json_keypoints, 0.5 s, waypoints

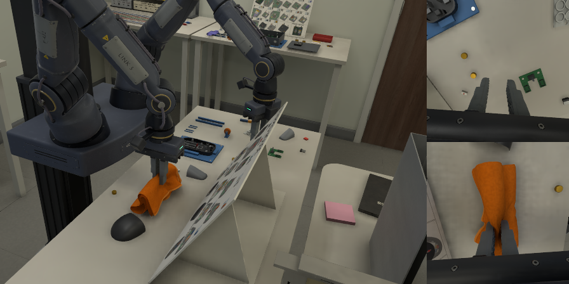R 357 -219 858, -1 0 -100, -100 0 1, 9. L 533 86 875, 0 0 -100, 49 87 0, 26. Base. Camera 725 -910 1413, -28 83 -49, 93 36 7
{"right": {"points": [358.0, -218.4, 977.9, 371.8, -218.8, 857.8, 343.0, -218.8, 857.9]}, "left": {"points": [533.2, 86.4, 994.8, 543.9, 106.4, 874.7, 521.4, 66.5, 874.8]}, "base": [0.0, 0.0, 0.000]}

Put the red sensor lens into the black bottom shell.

{"right": {"points": [357.3, -218.5, 947.3, 369.4, -218.9, 827.3, 344.9, -219.1, 827.3]}, "left": {"points": [611.8, 210.3, 994.6, 623.2, 230.4, 874.7, 600.8, 190.5, 874.6]}, "base": [0.2, -0.1, 0.000]}
